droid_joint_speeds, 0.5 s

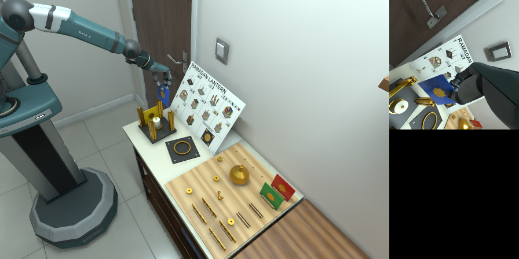R joints -65 37 84 20 -30, 352 608 261, 31 -4 -95, 3 100 -3, 0, tips 15 39 123, 24 53 125, 6 53 125. Torso joints 738. Base. Camera 1118 131 943, -51 45 -73, 64 77 3

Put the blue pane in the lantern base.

[-0.01, 0.16, -0.18, 0.12, 0.00, 1.00, 0.000, 0.000, 0.000, 0.000, 0.000, 0.000, 0.000, 0.000, 0.000, 0.000, 0.000, 0.000, 0.000]
